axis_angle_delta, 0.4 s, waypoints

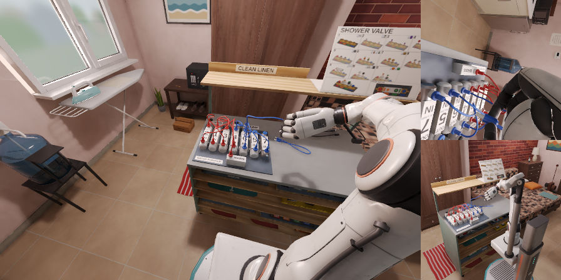R 625 -50 1116, 71 40 -57, -59 79 -18, 0, tips 24 52 153, 26 80 156, 9 64 89, -14 61 79, -32 59 72. Base. Head 14 43. Camera 21 175 1541, 71 17 -69, 23 -97 0

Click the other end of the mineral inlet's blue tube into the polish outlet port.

position: 10.4 -0.6 -3.0; rotation: 0.90 0.39 0.16 5.1; thumb: 0.4 2.4 -1.2; index: 0.5 -2.3 -1.4; middle: 0.0 0.0 0.0; ring: 0.0 0.0 0.0; little: 0.0 0.0 0.0
base: 0.0 -0.1 0.0
